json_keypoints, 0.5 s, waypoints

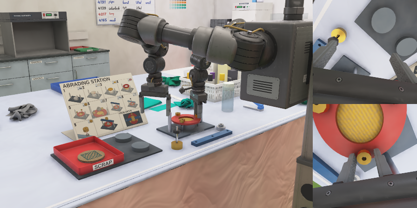R 556 -95 75, 0 0 -100, 89 -45 0, 37. L 519 233 171, 0 0 -100, 90 44 0, 110. Base. Camera -500 1137 596, 72 -64 -28, -67 -74 -2
{"right": {"points": [555.9, -95.7, 195.0, 530.5, -82.7, 75.1, 581.0, -108.2, 75.0]}, "left": {"points": [518.7, 232.4, 291.5, 577.4, 261.4, 171.7, 460.7, 204.2, 171.2]}, "base": [0.0, 0.0, 0.000]}

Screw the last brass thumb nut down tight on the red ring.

{"right": {"points": [556.4, -96.7, 195.5, 532.7, -112.4, 75.5, 578.7, -79.4, 75.5]}, "left": {"points": [520.5, 233.0, 291.9, 578.5, 261.3, 171.6, 461.9, 203.7, 172.2]}, "base": [-0.1, 0.0, 0.000]}
